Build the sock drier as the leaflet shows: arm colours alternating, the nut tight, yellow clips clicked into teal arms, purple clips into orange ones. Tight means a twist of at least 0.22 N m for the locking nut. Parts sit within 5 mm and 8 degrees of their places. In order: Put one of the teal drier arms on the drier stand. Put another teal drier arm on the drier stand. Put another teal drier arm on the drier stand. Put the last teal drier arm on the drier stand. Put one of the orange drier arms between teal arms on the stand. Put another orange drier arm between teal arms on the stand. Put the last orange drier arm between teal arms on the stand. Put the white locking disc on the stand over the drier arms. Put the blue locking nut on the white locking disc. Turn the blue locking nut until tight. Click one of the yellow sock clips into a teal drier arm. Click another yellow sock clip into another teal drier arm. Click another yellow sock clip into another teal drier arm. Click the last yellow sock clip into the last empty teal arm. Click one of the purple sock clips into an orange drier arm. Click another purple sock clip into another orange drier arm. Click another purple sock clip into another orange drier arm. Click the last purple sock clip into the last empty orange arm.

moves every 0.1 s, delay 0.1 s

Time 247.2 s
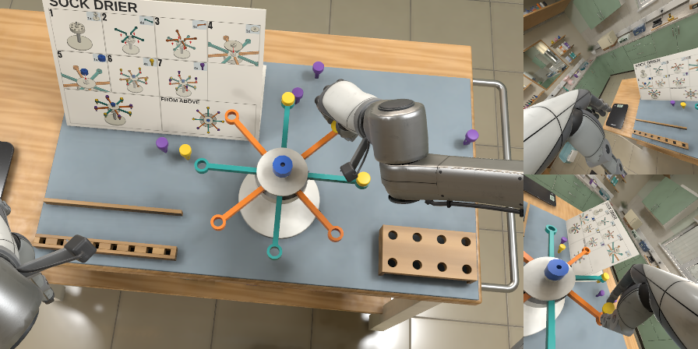C570 R528732356508599511439496579009t515531634i517566635m507548568r489547560e608647285 L426669285500600500564500423104t509510633i525388635m506387635r489387631e378627206

R445485488489509520500t502518495
R445486487489509521500t502518495
R446488487490509521500t502517495
R446491487491508521500t502517495
R447495487492508522500t502517495
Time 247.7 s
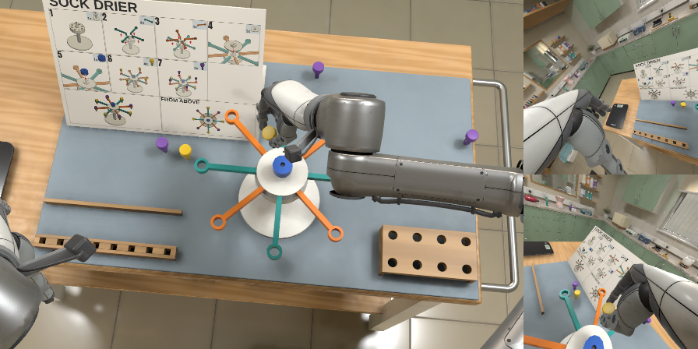C570 R497725349472596491454495589009t515532634i517566635m507548568r489547560e604672293 L425670285500600500564500423104t509510633i525388635m506387635r489387631e378627206

R449501487492508521500t502517495
R459511489494507517500t502518495
R471518491497505513500t502518495
R485520494499503507500t502517495
R495517497500501503500t502517495
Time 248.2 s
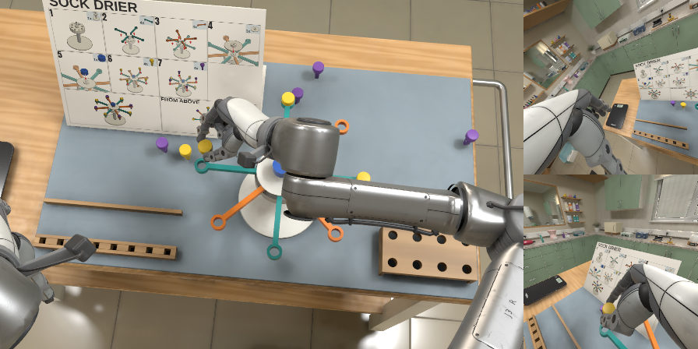C570 R472727344441580485468494594009t515532634i517566635m507548568r489547560e593702295 L425670285500600500564500423104t509510633i525388635m506387635r489387631e378627206

R500509498t501515496i502486496
Rt501510497i501492497
Rt501508498i501493498
Rt501508498r500500501
R499500499t500508498m500500501
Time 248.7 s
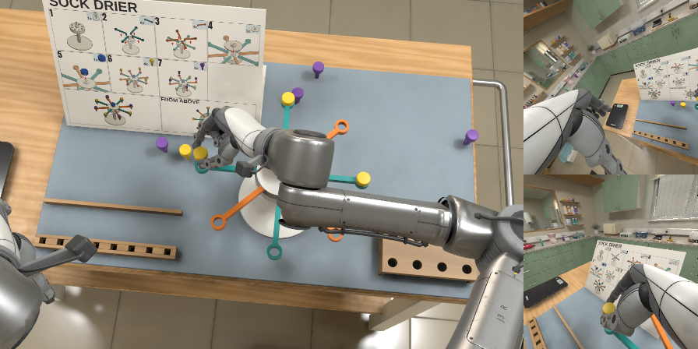C570 R471732343439578486469493595010t515531634i517567635m507548568r489547560e592708293 L426669285500600500564500423104t509510633i525388635m506387635r489387631e378627206

R498503499498500499500t501508498
R497506499497500499500
R498508499
R500510499499500500500
R500511499
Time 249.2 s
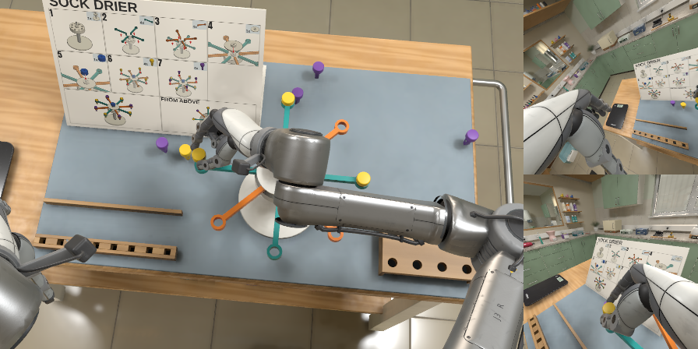C570 R470735343440578484469496595010t515532634i517567636m507548569r489547561e591709294 L426670285500600500564500423104t509510633i525388635m506387635r489387631e378627206

R500511498
R500511497
R500510497
R500509498e498503499
R500507498
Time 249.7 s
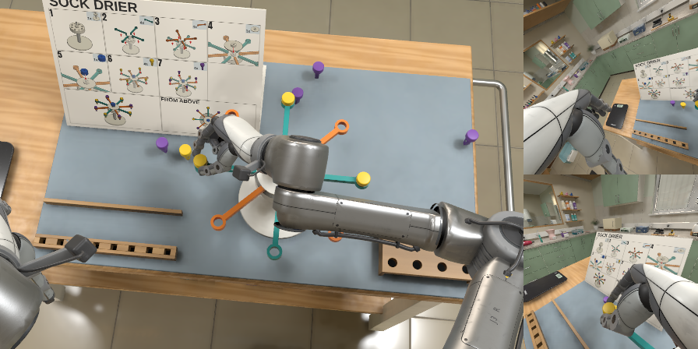C570 R470741343440578483469496595010t515532634i517567636m507548569r489547561e590713292 L426670285500600500564500423104t509510633i525388635m506387635r489387631e378627206

R500506498
R500507498
hold
Rt500508498i501491497
R500499498t501510498i502489497
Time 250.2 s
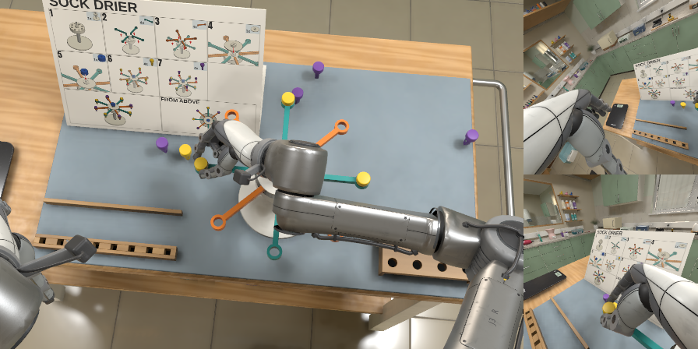C570 R470745343440578483469496595010t515532634i517567636m507548569r489547561e590714291 L426669285500600500564500423104t509510633i525388635m506387635r489387631e378627206

R500497499t501512497i502487496m500500499
R500497499t501513497i502486496r500500499
R500497498t501512497i501488496
Rt501507498i501493498
Rt501508498
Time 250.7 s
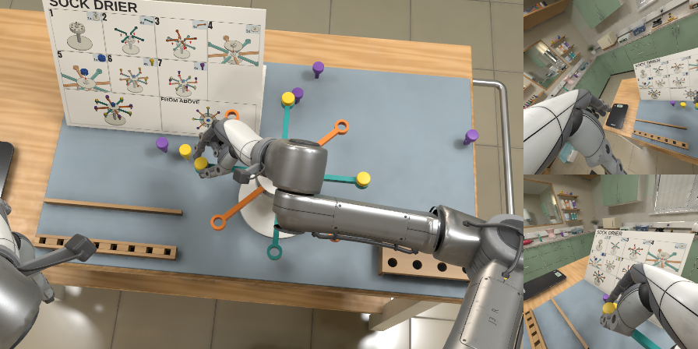C570 R470744343440578483469496595009t515531634i517566635m507548568r489547560e590714291 L426670285500600500564500423104t509510633i525388635m506387635r489387631e378627206

Rt501506499i501494499
R500499498t500502500i500498500
R500500498500501500500t500499500i499500500
hold
Ri500500499
R500491499t500499500i500501500
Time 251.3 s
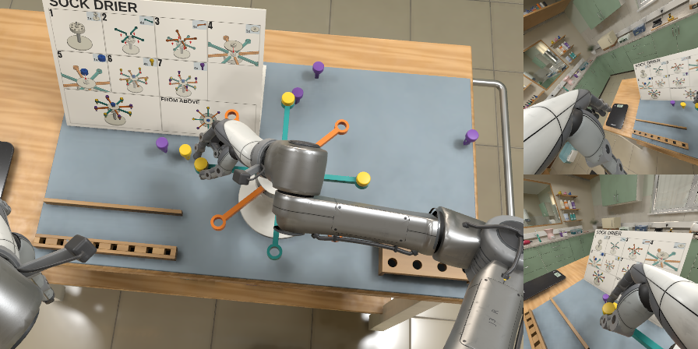C570 R470744343440578484470497595012t515530634i516568636m507548568r489547560e590714291 L426670285500600500564500423104t509510633i525388635m506387635r489387631e378627206

R500482499501498499500t500497500i500503500
R499477501501495498500t499493500i500508500m500499503r500499503
R496477503501490496500t499491500i500510500m500499505r500499505
R492483508503480492500t499490500i500512500m500497506r500499506
R489490514506470488500t499495500m500499508r500499506
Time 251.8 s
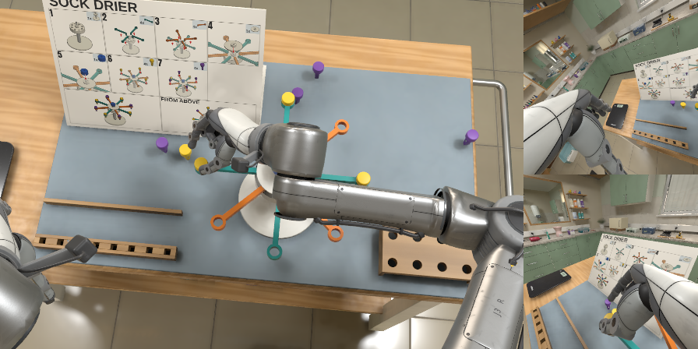C570 R469736344445581478459497591023t514522634i516577636m507547571r489545564e590705296 L426669285500600500564500423104t509510633i525388635m506387635r489387631e378627206

R487495518510463487500m500500507r500499505
R486498519512459487500m500501505r500498505e456475529
R485501517515457488500m500501503
R485505514516456490500
R486513514518457493500
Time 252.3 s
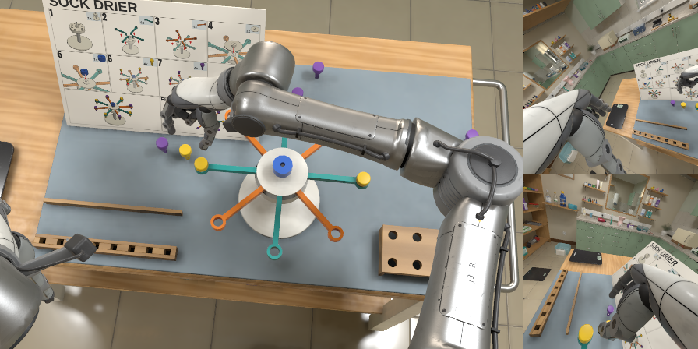C570 R463737354485595473409498541030t513519634i516583636m507547580r489543571e572687311 L425670285500600500564500423104t509510633i525388635m506387635r489387631e378627206

R486523513519458496500
R489536512517463499500
R492547509514470500500
R495550505510480500500
R497545502506489500500
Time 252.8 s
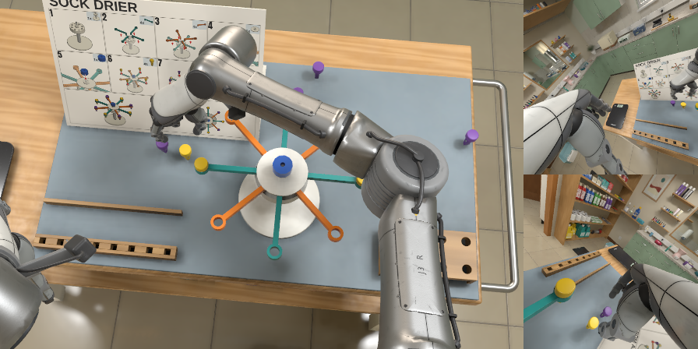C570 R458756361500600496403499475030t513519634i516583636m507547580r489543571e549695315 L425670285500600500564500423104t509510633i525388635m506387635r489387631e378627206

R500534500
R501522499501499500500
R500510498
hold
hold
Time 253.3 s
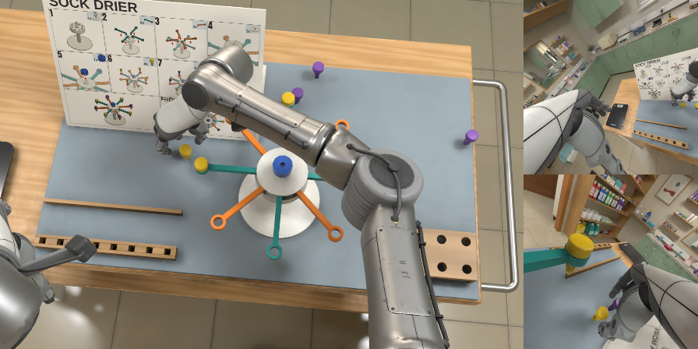C570 R457770362500600499405500469030t513519634i516583636m507547580r489543571e542703313 L426670285500600500564500423104t509510633i525388635m506387635r489387631e378627206

hold
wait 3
R500507499501500500500t501504500i500496500
R500514499t501506500i500494500
R500514498
R500509498t501505500i500494500
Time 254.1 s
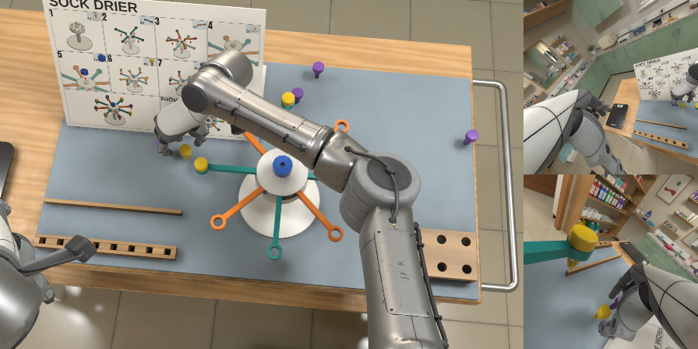C570 R457773362500600500405500469026t514521634i516580636m507547580r489543571e541705313 L426670285500600500564500423104t509510633i525388635m506387635r489387631e378627206

R500504498t501504500i500494500
Rt501504500i500494500
Rt501505500i500494500
Rt501505500i500494500
Rt501505500i500494500
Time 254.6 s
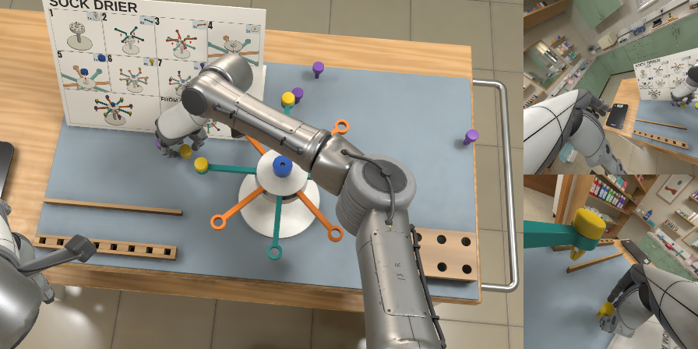C570 R457776362500600500405500469015t515528634i517572636m507547580r489543571e540706312 L426670285500600500564500423104t509510633i525388635m506387635r489387631e378627206

Rt501505500i501493500
Rt500504499i500495498
R500497498t501510497i502489496m500500497r500501498
R500490498t501517495i502484494r500500497e498494503
R500481499t502518494i503484494m500500496r500500497e501489504
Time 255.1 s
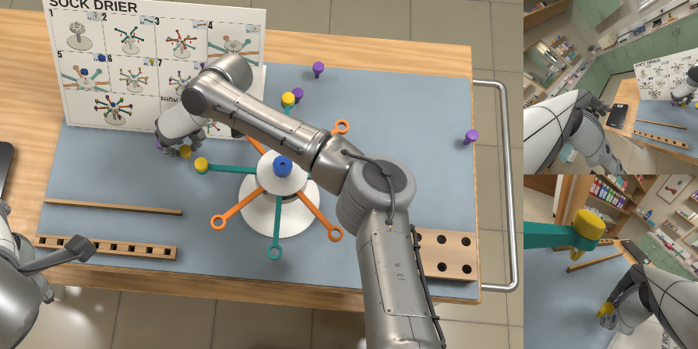C570 R457775362500600500405500469010t515531635i517567635m507547580r489543571e540706312 L426670285500600500564500423104t509510633i525388635m506387635r489387631e378627206

R500468499t502518494i503483494m500500497r500500497
R501456497t502518495m500500497r500500497
R503446495t501518495m500500497r500500497
R504439493500499500500t502517495m500500497r500501497
R507437489500498500500t502518495m500500497r500501497e513471507
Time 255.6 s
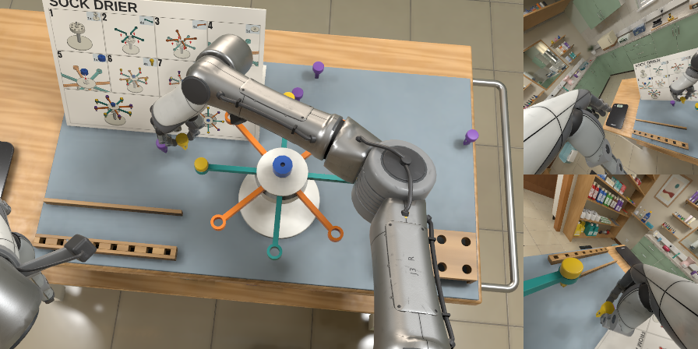C570 R458757362500600501405500469009t515532634i518566635m507547574r489543566e547697315 L426670285500600500564500423104t509510633i525388635m506387635r489387631e378627206

R510439484499497500500t502518495m500500497r500501497e517471504
R517449476499496500500t502518495m500500497r500501497e523476501
R524461468499495500500t502518495m500500497e530481497
R531477460499493500500t502518495m500501497r500501498e538485492
R535488453499492500500t502518495r500502499
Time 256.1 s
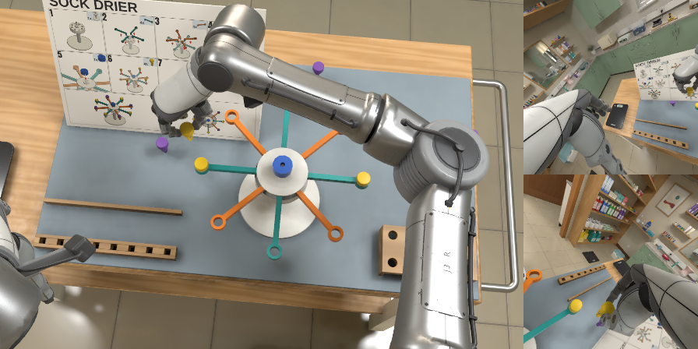C570 R465729352500600502407501463009t515532634i518566635m507547570r489545561e561683316 L425670285500600500564500423104t509510633i525388635m506387635r489387631e378627206

R538493449498492500500t502518495
R539493448498492500500t502518495r500501500
R539493448498491500500t502518495
R538494448498491499500t502518495
R538495448499491499500e535470477
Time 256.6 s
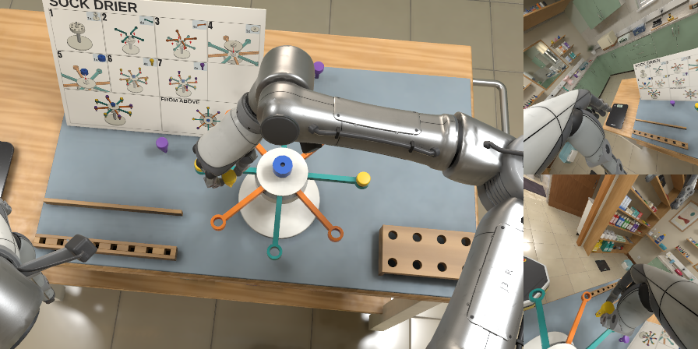C570 R485725327499600502413500450009t515532634i518566635m507548568r489547560e586673307 L426669285500600500564500423104t509510633i525388635m506387635r489387631e378627206

R537498450499492500500e532464475
R531507458498493500500e522471480
R523516469498495499500
R512519483499497499500
R504518494
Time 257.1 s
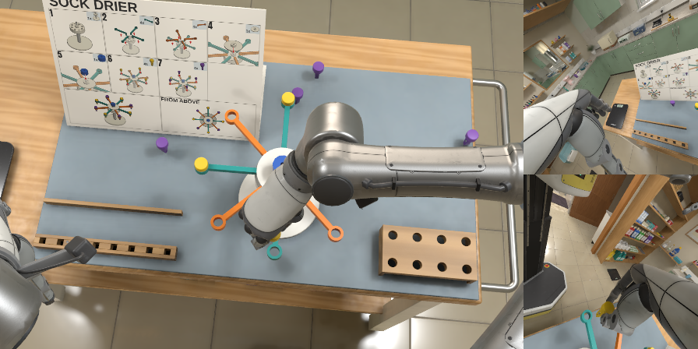C570 R502727304500600501421501439009t515532634i518566635m507548568r489547560e601657295 L426669284500600500564500423104t509510633i525388635m506387635r489387631e378627206

R501511498499499500500
hold
hold
R500498497
hold
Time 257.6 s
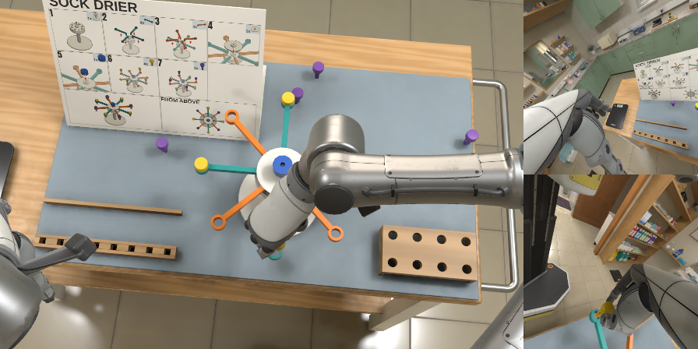C570 R504732303500600500422500438009t515532634i518566635m507548568r489547560e601659295 L426670285500600500564500423104t509510633i525388635m506387635r489387631e378627206

R498503498
R497507499499500500500
R498509499
R499509498
R500510498
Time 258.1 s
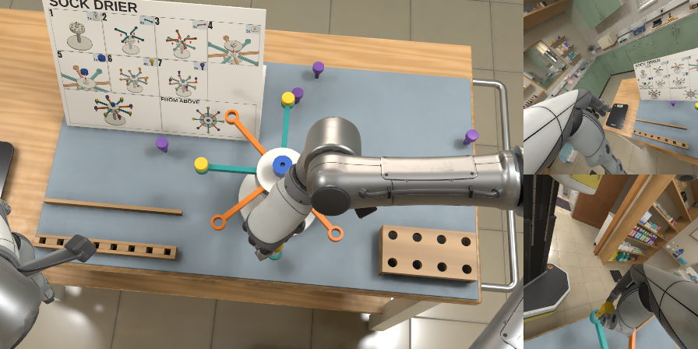C570 R503735302500600499422499438009t515532634i518566635m507548568r489547560e601662296 L426670285500600500564500423104t509510633i525388635m506387635r489387631e378627206

R501511498
R501511498
R501510498
R501509498
R501508499
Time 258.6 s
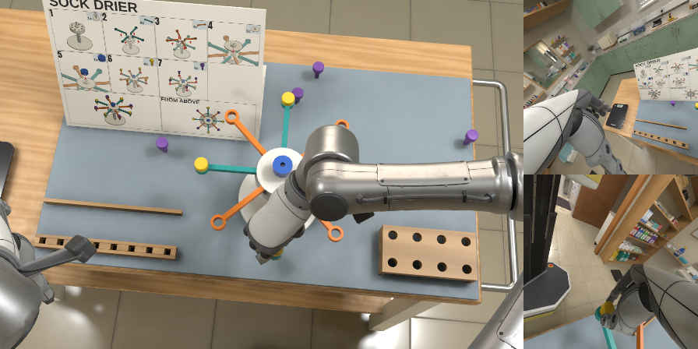C570 R503741302500600499422499438009t515532634i518566635m507548568r489547560e601666296 L426669285500600500564500423104t509510633i525388635m506387635r489387631e378627206

R500507498
R500507498
R500504498
R501500499
R501497499
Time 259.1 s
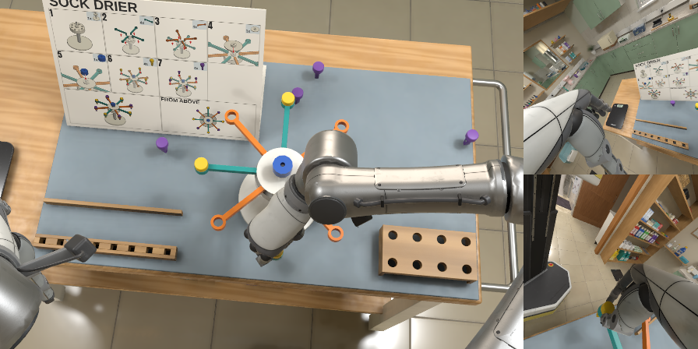C570 R503745302500600499422499438009t515532634i518566635m507548568r489547560e600668296 L426670285500600500564500423104t509510633i525388635m506387635r489387631e378627206

R500496498
R500496498
hold
R500497498
hold
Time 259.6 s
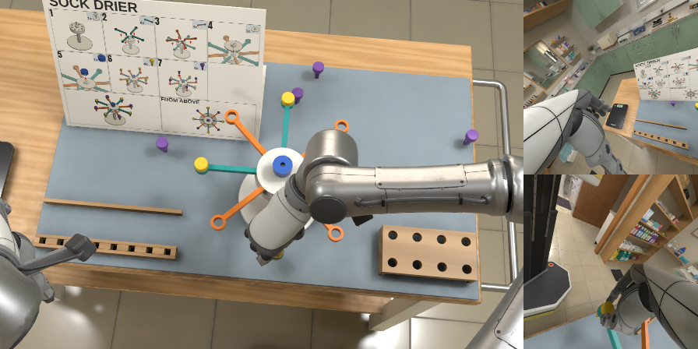C570 R503744302500600499422499438009t515532634i518566635m507548568r489547560e601668296 L426670285500600500564500423104t509510633i525388635m506387635r489387631e378627206

Rt503514496i501488496
R500498498500501500500t501505499i500496499
R500499498t500499500i500501500
hold
R500498498t500499500
R500490499i500501500
R499481499t500498500i500503500
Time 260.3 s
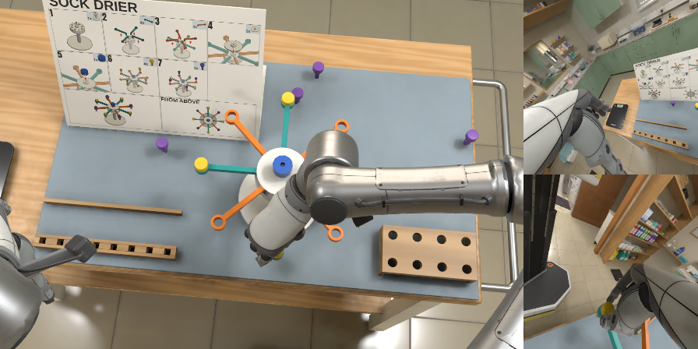C570 R503744302500600499421499438012t515530635i518568636m507548568r489547560e601668296 L426669285500600500564500423104t509510633i525388635m506387635r489387631e378627206

R497475502500501499500t499494500i500508500m500499504r500499503
R493474507500504499500t499492500i500510500m500499506r500497507
R482477519500509500500t498490500i499511500m500500506r500497507
R471484530500515500500m499500507r500498507
R464492539500519500500m499500506
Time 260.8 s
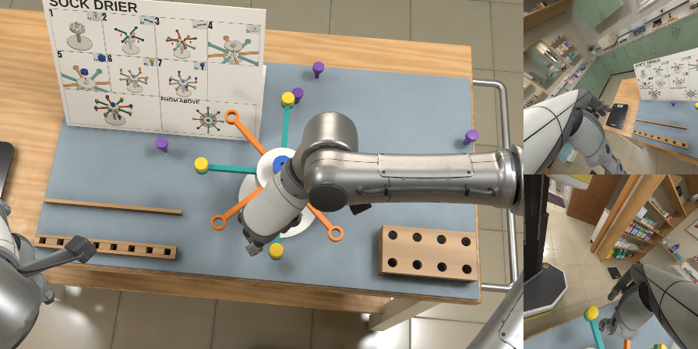C570 R499733307500600499417500444025t514522635i517579636m507547573r489544566e599664297 L426669284500600500564500423104t509510633i525388635m506387635r489387631e378627206

R460499543501520500500m500499505r500500503
R459503543501521501500e468526520
R459506542502521501500
R460507542502521500500t500501500
R460509542502521500500
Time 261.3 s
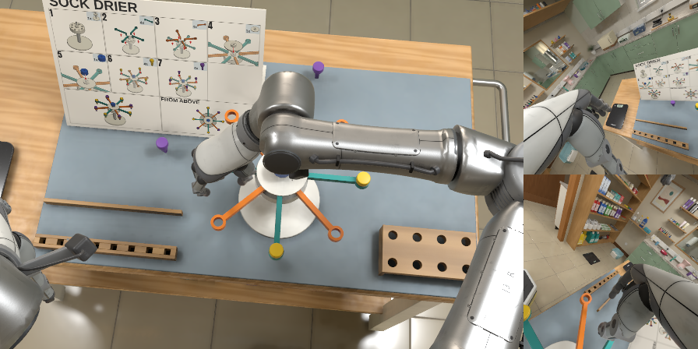C570 R479732330500600498403500477030t513518635i517583636m507547580r489544571e584677307 L425670285500600500564500423104t509510633i525388635m506387635r489387631e378627206

R460513542502521501500
R461517541502521501500
R463522539503520500500
R465528537503519500500
R469536533502517500500
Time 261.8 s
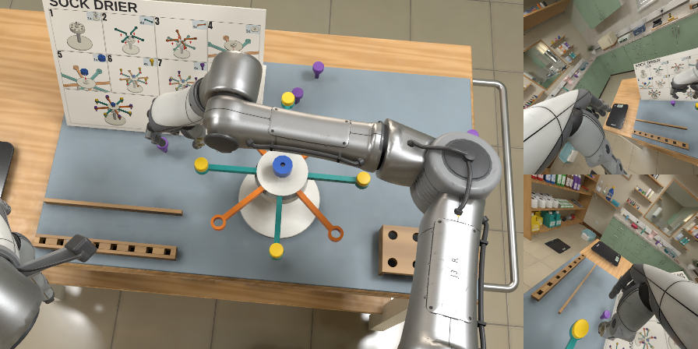C570 R458740352501600498401501515029t513519635i517583636m507547580r489544571e562690314 L426670285500600500564500423104t509510633i525388635m506387635r489387631e378627206

R474543527502514500500
R482546518503510501500
R489546510503506501500
R496536504
R500525500502501500500
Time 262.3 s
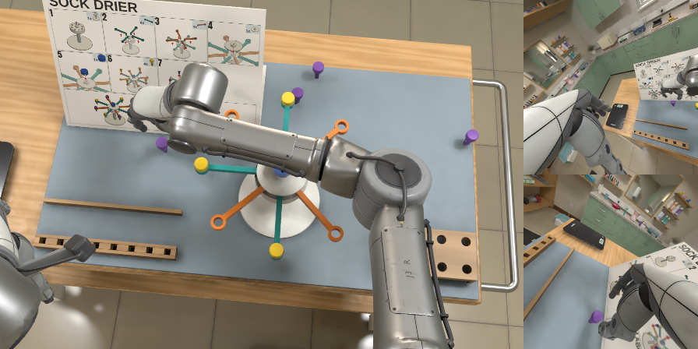C570 R445762366500600499407501536029t513519635i517583636m507547580r489544571e545704313 L425670285500600500564500423104t509510633i525388635m506387635r489387631e378627206

R501512498
hold
R500499498
hold
hold
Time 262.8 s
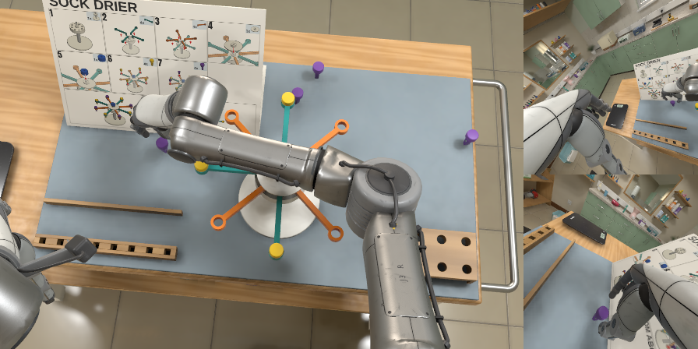C570 R445769366500600500407500537029t513519635i517583636m507547580r489544571e543708312 L426670285500600500564500423104t509510633i525388635m506387635r489387631e378627206

hold
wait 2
R500507499t501504500i500496500
R499515500t501506500i500495500
R499514500i500495500
R499509499t501505500i500495500
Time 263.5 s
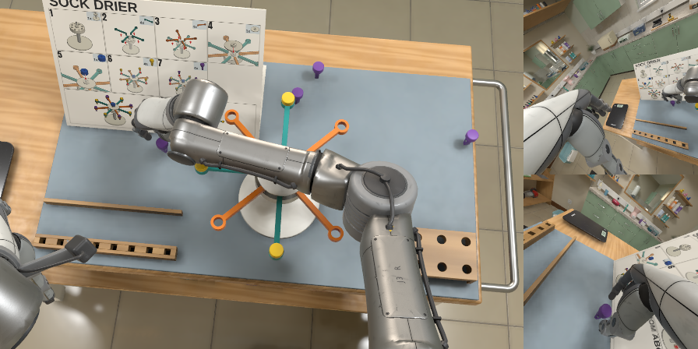C570 R445774367500600500407500537023t514523635i517579636m507547580r489544571e542709311 L426670285500600500564500423104t509510633i525388635m506387635r489387631e378627206

R500504498t501505500i500495500
Rt501505500i500494500
Rt501506500i500494500
Rt501505500i500494500
Rt501505500i500494500
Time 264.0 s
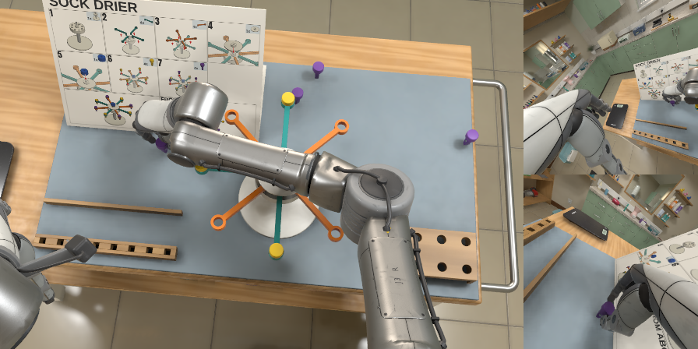C570 R445776367500600500407500537012t515530635i517571636m507547580r489544571e541710310 L426670285500600500564500423104t509510633i525388635m506387635r489387631e378627206

Ri500496500
Rt501507498i501493498
R500497498t501513496i502487496m500500497r500500497
R500490498t502518494i503483494e498493503
R500480499t501518494m500500496r500500497
R501467497t501518494i502482494m500500497r500500497
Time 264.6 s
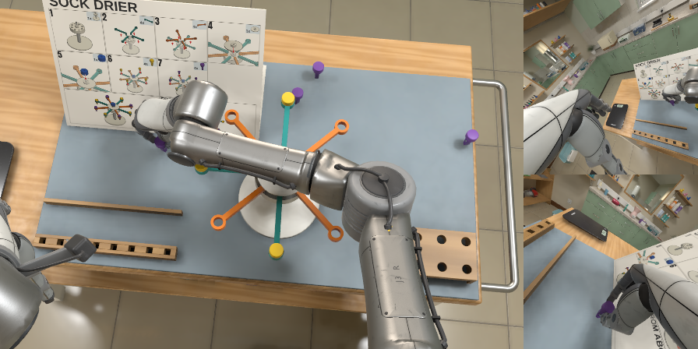C570 R445773367500600501407500537008t516533634i517568636m507547577r489544568e542709311 L426670285500600500564500423104t509510633i525388635m506387635r489387631e378627206

R502456495t502518495m500500497r500500497
R505446490t501518495m500500497r500501497
R509440485499499500500t502518495m500500497r500501497
R514441476499497500500t502519494m500500497r500501497
R519446468499496500500t501518494m500500497r500501497
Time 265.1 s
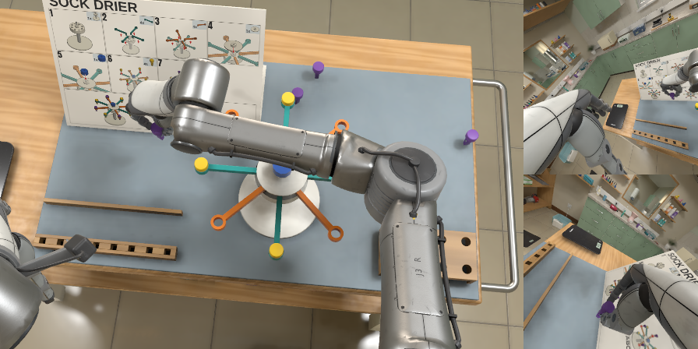C570 R448748362500600501407500536008t516533634i516568636m507547572r489545564e550699314 L426670285500600500564500423104t509510633i525388635m506387635r489387631e378627206

R526457459499496500500t501518494m500500497e535475499
R530466453499496500500t501518494m500501497r500501498e540476495
R532475448499495500500t501518494
R534481446499494499500t501518495r500501499
R534487445498494499500t501518495i503482494m500501499
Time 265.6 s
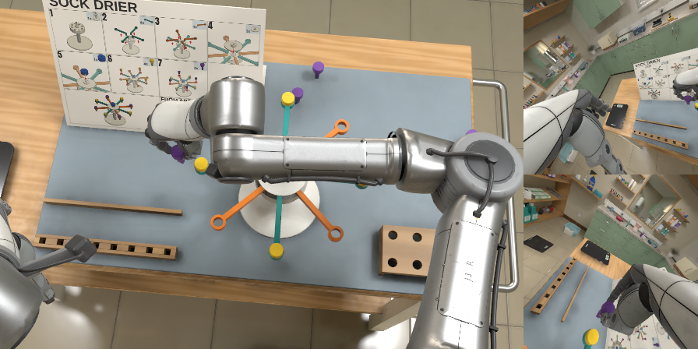C570 R463729339499600502404499529008t516533634i516568636m507548568r489546560e571686312 L426669285500600500564500423104t509510633i525388635m506387635r489387631e378627206

R533491447498495499500t501518495
R529499454499495499500t501518494
R522507463499496500500t501518494
R513514478t501518494
R505516491t501518494
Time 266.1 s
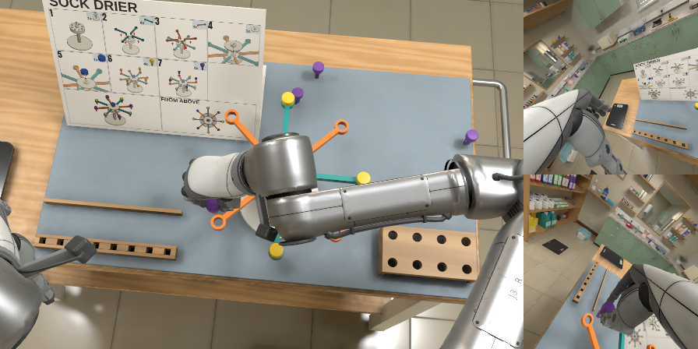C570 R478728316499600501402499521009t516533634i516568636m507549567r489547560e590677304 L426669285500600500564500423104t509510633i525388635m506387635r489387631e378627206

R500511497t501518495
R499504498499499499500t501518495
Rt501518495
R500498498500500500500t501518494
R501498498t501518494
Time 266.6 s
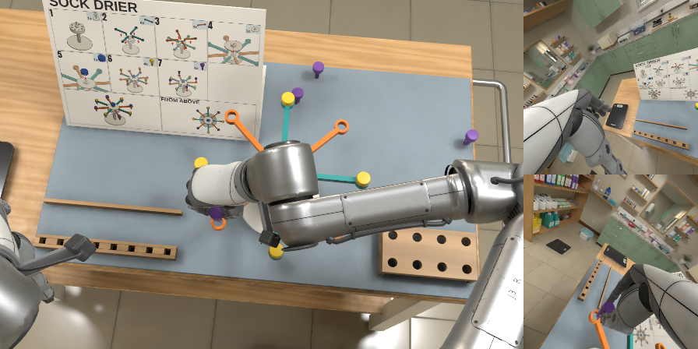C570 R478732316500600500402500520009t516533634i516568636m507549567r489547560e591679303 L425670285500600500564500423104t509510633i525388635m506387635r489387631e378627206

R501502497501500502500t501518494
R501506496502500504500t500518495
R501509497t500518495
R500509498t500518495
R500511498t500518494
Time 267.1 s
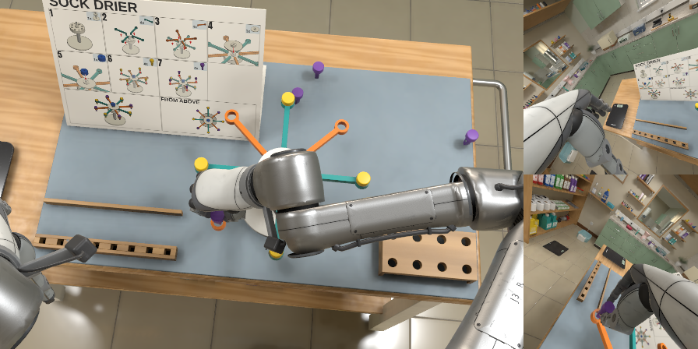C570 R478735315496600501402496520009t516533634i516568636m507549567r489547560e593680301 L426669285500600500564500423104t509510633i525388635m506387635r489387631e378627206

R500511498t500518494
R500511498t500518494
R500511498t500518494
R501509498501500501500t500518494
R501507497t500518495
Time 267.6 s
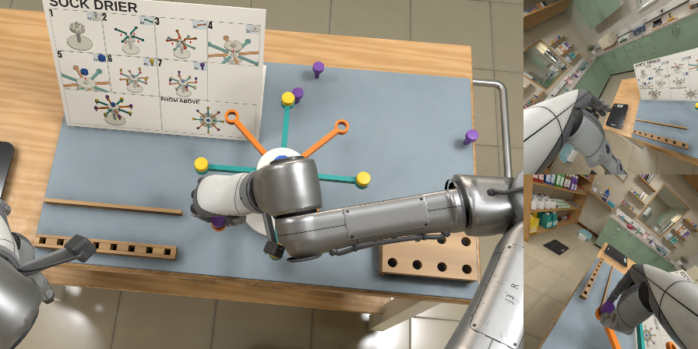C570 R478742315496600501402496520009t516533634i516568636m507549567r489547560e593685301 L426670285500600500564500423104t509510633i525388635m506387635r489387631e378627206

R501507497t500518495
R500508498t500518495
Rt500518495
Rt500518494
R500498498t500518494
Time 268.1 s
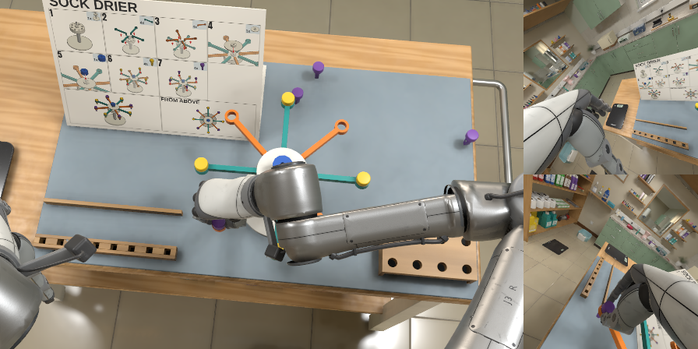C570 R478745315495600502402495520009t516533634i516568636m507549567r489547560e593688300 L426670285500600500564500423104t509510633i525388635m506387635r489387631e378627206

R500496498t500518494
Rt500518495
R500496498t500518495
Rt499518495
Rt499518494
Rt499514496i502486496
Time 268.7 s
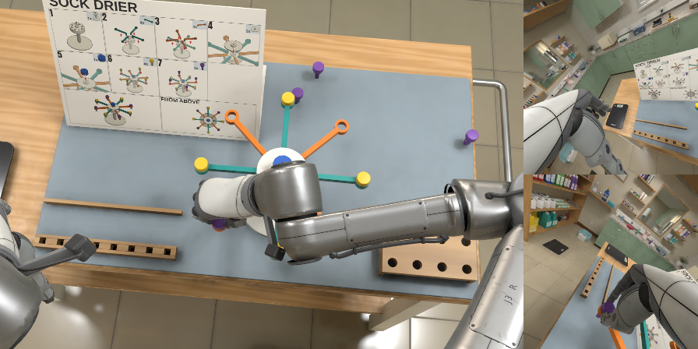C570 R478744315496600502402495520009t516533635i516568636m507549567r489547560e593687300 L426670285500600500564500423104t509510633i525388635m506387635r489387631e378627206

R500498498t500505499i501495499
R500499498500501500500t500499500i500501500
hold
R500498498t500499500
R500490498t500499500i500500499
R501480499t500497500i500503500
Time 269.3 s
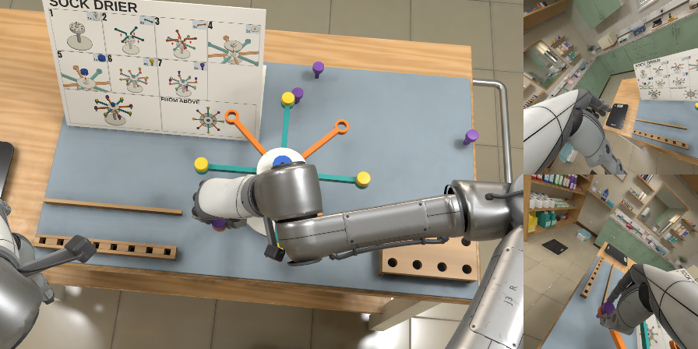C570 R478744315496600502402495521012t515531635i516570636m507549567r489547560e593688300 L426669285500600500564500423104t509510633i525388635m506387635r489387631e378627206

R502471502t499494500i500506500m500499503r500499503
R505467508500502499500t499492499i500509500m500499505r500499506
R512469522500507499500t499491499i500510500m499499506
R520475537499512500500t499492500m499500507r500499506
R525486548499515500500t499495500m499500506r500499505
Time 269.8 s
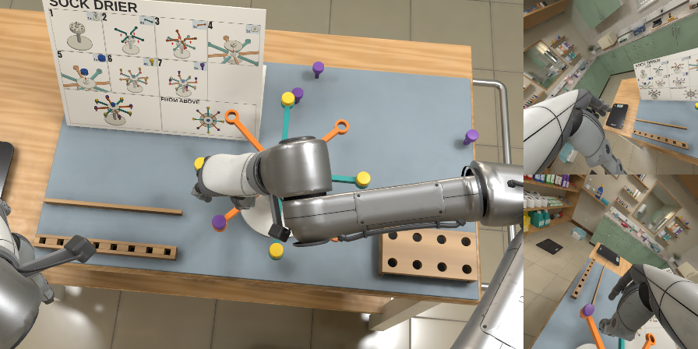C570 R482729322496600502404496528025t514522634i516580636m507548573r489546566e595676300 L425670285500600500564500423104t509510633i525388635m506387635r489387631e378627206

R528497553500517499500m500500506r500498504
R529505555500518499500r500499503
R529509554500518499500
R528512553501517499500
R528515553501517499500
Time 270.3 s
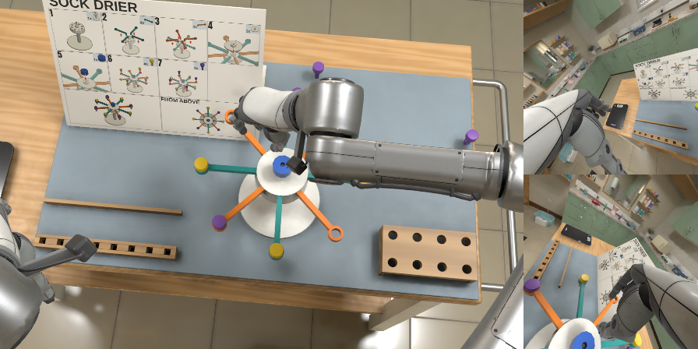C570 R497730351498600501417498556030t513519634i516583636m507547580r489544571e599669298 L426670285500600500564500423104t509510633i525388635m506387635r489387631e378627206

R529516553501518499500
R529517553501518499500
R528519553501517499500
R527521552501517499500e481521512
R527523551501517499500e478524512
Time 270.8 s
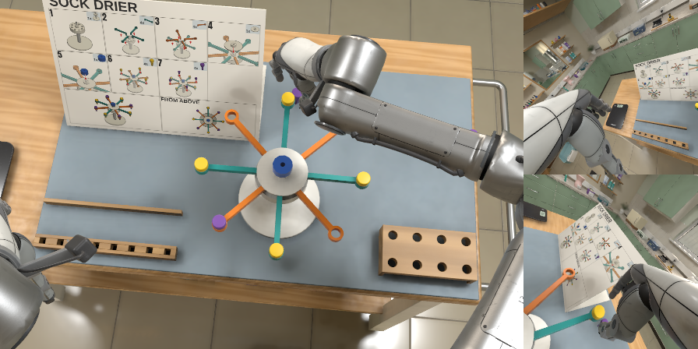C570 R512739381498600500439499579030t513519634i516583636m507547580r489544571e595677300 L426670285500600500564500423104t509510633i525388635m506387635r489387631e378627206

R526525550501516499500
R525531547501515499500
R523536543501514499500
R518541534501512499500
R512543524501509498500
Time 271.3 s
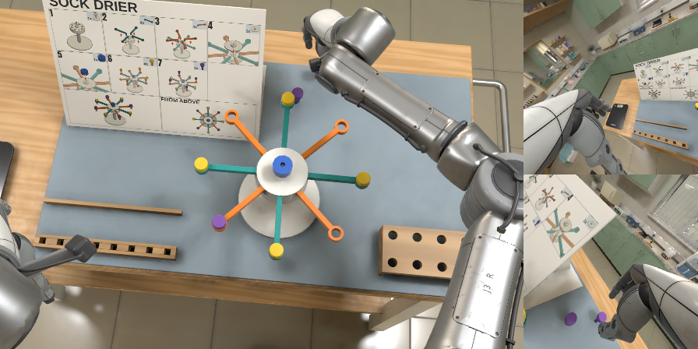C570 R526755407499600499463500593030t513519634i516583636m507547580r489544571e582690306 L426670285500600500564500423104t509510633i525388635m506387635r489387631e378627206

R506536512502505498500
R502525503
R500513498
hold
hold
